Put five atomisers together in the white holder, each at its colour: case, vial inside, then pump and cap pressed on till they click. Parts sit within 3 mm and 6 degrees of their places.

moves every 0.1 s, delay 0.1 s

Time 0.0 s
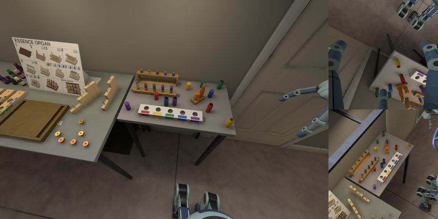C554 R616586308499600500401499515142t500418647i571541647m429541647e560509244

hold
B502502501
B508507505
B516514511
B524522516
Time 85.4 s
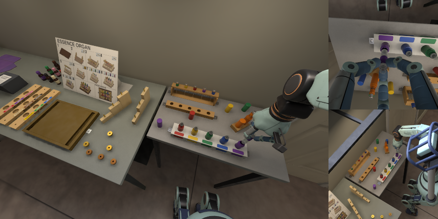C554 R585612302505600500429503571012t500486646i512507646m488507645e553506233

R500510500
R500514500
R500518500
R500522500
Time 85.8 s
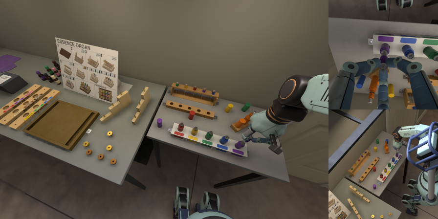C554 R585617302505600500429503571012t500486646i512507646m488507645e555507236

R500523500
R499521500
R499514500
R500507499
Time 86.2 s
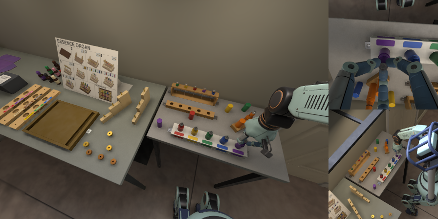C554 R585626302505600500429503571012t500486646i512507646m488507645e557508241

R500502500
hold
R500500500
hold
Rt500508496i491495495m509493495
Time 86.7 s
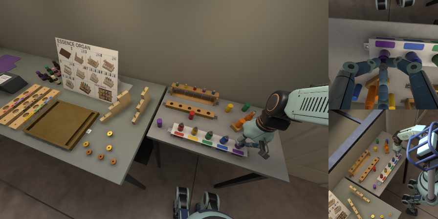C554 R585627302505600500429503571012t500486646i512507646m488507645e557508242

Rt500503499i497498499m503498499
Rt500499500i501500500m499501500
Rt500497500i503501500m498502500
Rt500495500i504502500m496503500
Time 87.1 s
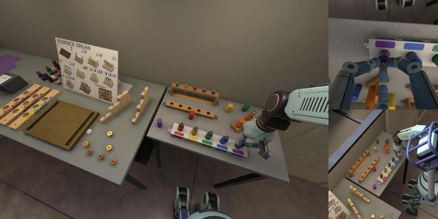C554 R585627302505600500429503571016t500484646i514508646m486508646e557508242

Rt500493500i506504500m494503500
hold
hold
R500499500m499501501
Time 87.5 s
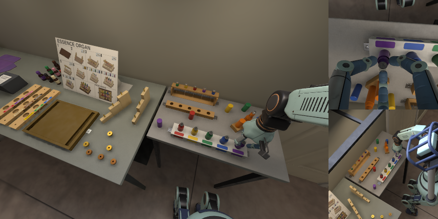C554 R585627302505600500429503571028t500477646i519511646m481511646e557508242

R500490500
R500482501
R499480503500499501500
R496484508500497501500
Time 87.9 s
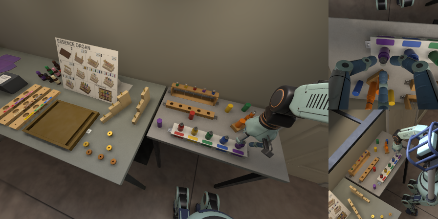C554 R585621303504600500429503570029t500477646i520512646m480512647e555507238

R491487520500494501500
R485489531499492501500i501500500m501499499
R481492539499490501500t500503499i496497499m505497498
R479493544500489501500t500502501i499499501m501499500
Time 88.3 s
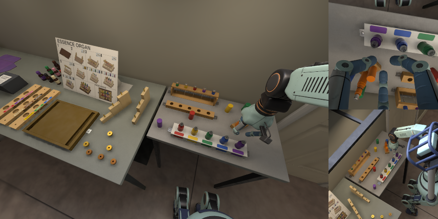C554 R579616315503600500421503561028t500478646i520511646m482511646e557508244

R477494546500489501500t500503499i496497498m505497498
R477496547500489501500t500499501i501500501m499501501
R477497546500489501500t500499500i500500501
R477497546501489502500t500499501i501501501
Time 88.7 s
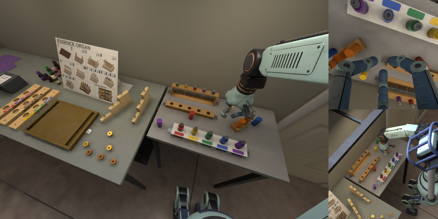C554 R569614335502600499412502547025t500479646i518510646m483510646e558513258

R477498546501488502500
R478499546500488501500m499500500
R478500546500489501500
R477500546501489501500
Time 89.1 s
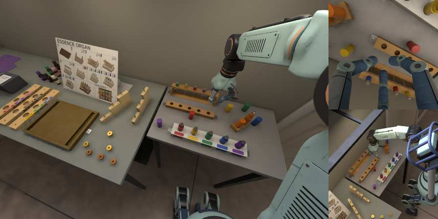C554 R559613355501600499405501531026t500479647i518510646m482510647e556521274

R477501546501489501500
R478502545501489501500
R479504544501489501500
R481505540501491501500
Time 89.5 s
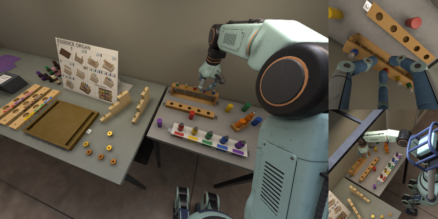C554 R549614374500600499401500515026t500479647i518510646m482510647e553534289

R485508530501494500500
R491508519
R496505509
hold
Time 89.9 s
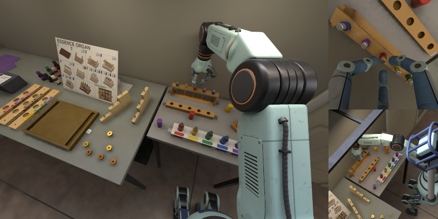C554 R544617383500600499400500510026t500479647i518510646m482510647e551544298

hold
hold
hold
R501505500
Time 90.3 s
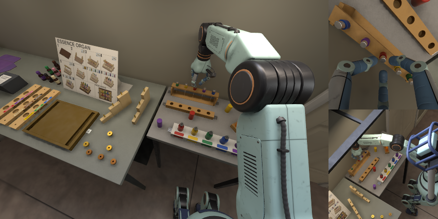C554 R544617383500600500400500510026t500479647i518510646m482510647e551544297

R501511500
R500513500
R500512500
R500509500
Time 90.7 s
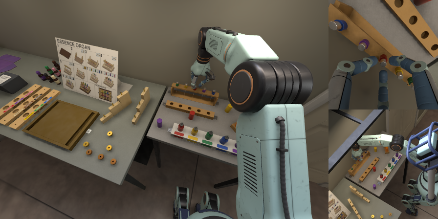C554 R544622383500600500400500510026t500479647i518510646m482510647e551545298

R500506500
hold
hold
Rt500506500i495497500m505497500
Rt500502499i498499499m502499499
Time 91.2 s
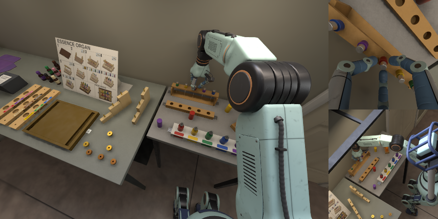C554 R544623383500600500400500510026t500479647i518510646m482510647e551545298

Rt500506498i493496497m508496497
Rt500505500i496498500m504498500
Rt500504501i498499501m502499501
Rt500503501i499499502m501499502
